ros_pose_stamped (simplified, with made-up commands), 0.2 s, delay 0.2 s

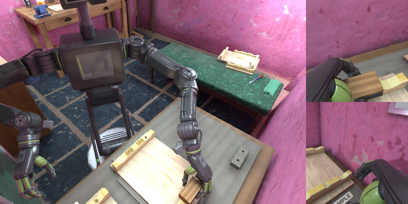R 562 -242 178, 41 30 -86, 84 -50 23, 56, tips 15 11 124, 23 82 125, 7 82 126, -10 40 66, -22 39 60. L 712 245 97, 25 -38 -89, -84 -54 -1, 44, tips 14 -16 124, 24 -74 126, 7 -75 125, -10 -43 56, -22 -42 51. Base. Camera 910 17 797, -68 24 -69, 32 95 1
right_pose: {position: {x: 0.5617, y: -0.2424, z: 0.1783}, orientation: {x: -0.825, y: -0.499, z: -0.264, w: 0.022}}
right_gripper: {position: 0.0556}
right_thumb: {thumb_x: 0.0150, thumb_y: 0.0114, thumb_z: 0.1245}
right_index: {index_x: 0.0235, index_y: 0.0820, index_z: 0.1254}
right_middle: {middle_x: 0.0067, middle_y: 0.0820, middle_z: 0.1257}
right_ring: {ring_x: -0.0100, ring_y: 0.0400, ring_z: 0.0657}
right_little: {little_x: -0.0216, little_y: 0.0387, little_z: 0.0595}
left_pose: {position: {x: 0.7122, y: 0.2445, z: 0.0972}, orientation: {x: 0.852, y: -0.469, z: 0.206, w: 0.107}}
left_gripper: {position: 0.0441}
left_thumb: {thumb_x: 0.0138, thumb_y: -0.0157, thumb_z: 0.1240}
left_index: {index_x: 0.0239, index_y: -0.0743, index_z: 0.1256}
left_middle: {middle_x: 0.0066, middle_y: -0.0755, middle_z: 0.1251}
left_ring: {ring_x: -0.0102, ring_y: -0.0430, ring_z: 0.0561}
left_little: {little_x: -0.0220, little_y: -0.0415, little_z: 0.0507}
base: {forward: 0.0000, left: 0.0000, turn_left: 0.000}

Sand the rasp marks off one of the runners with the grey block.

right_pose: {position: {x: 0.5635, y: -0.2433, z: 0.1772}, orientation: {x: -0.825, y: -0.499, z: -0.263, w: 0.023}}
right_gripper: {position: 0.0560}
right_thumb: {thumb_x: 0.0152, thumb_y: 0.0112, thumb_z: 0.1245}
right_index: {index_x: 0.0236, index_y: 0.0824, index_z: 0.1256}
right_middle: {middle_x: 0.0067, middle_y: 0.0819, middle_z: 0.1258}
right_ring: {ring_x: -0.0100, ring_y: 0.0400, ring_z: 0.0659}
right_little: {little_x: -0.0216, little_y: 0.0392, little_z: 0.0597}
left_pose: {position: {x: 0.7095, y: 0.2488, z: 0.0942}, orientation: {x: 0.853, y: -0.469, z: 0.204, w: 0.107}}
left_gripper: {position: 0.0290}
left_thumb: {thumb_x: 0.0143, thumb_y: -0.0446, thumb_z: 0.1171}
left_index: {index_x: 0.0218, index_y: -0.0589, index_z: 0.1221}
left_middle: {middle_x: 0.0059, middle_y: -0.0622, middle_z: 0.1214}
left_ring: {ring_x: -0.0106, ring_y: -0.0424, ring_z: 0.0558}
left_little: {little_x: -0.0217, little_y: -0.0415, little_z: 0.0506}
base: {forward: -0.0001, left: 0.0002, turn_left: 0.000}
